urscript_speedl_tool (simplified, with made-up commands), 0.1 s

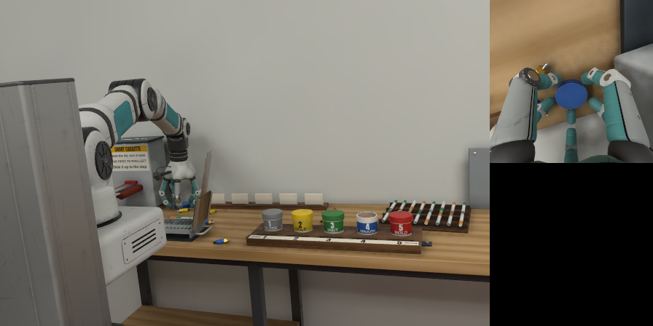R -248 410 1580, -6 100 8, 6 -8 100, 64, tips 0 -39 146, 37 -12 147, 24 33 147, -24 33 147, -37 -12 146. Base. Camera 427, -2 18 98, 100 9 0

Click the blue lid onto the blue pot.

speedl(in_tool([-0.004, -0.001, 0.001, -0.01, 0.05, 0.00]), a=5)
rq_move(176)
set_thumb([0.000, 0.012, -0.003])
set_index([0.000, 0.000, 0.000])
set_middle([-0.009, -0.014, -0.004])
set_ring([0.018, -0.026, -0.001])
set_little([0.030, 0.011, -0.003])
set_base([0.000, 0.000, 0.00])
